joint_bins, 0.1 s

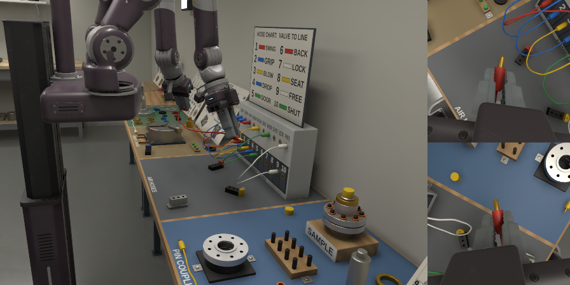R joints -6 30 7 137 73 -24 -16, 382 -241 267, 26 -36 -90, -79 -61 2, 14. L joints -44 20 28 127 99 -35 -8, 326 109 268, 37 43 -82, 76 -65 0, 14. Torso joints 917. Base. Camera 22 -1125 550, 31 90 -31, 95 -31 4

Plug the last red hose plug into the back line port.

122 134 123 120 134 131 114 1 142 124 133 127 106 130 127 1 128 128 128 128
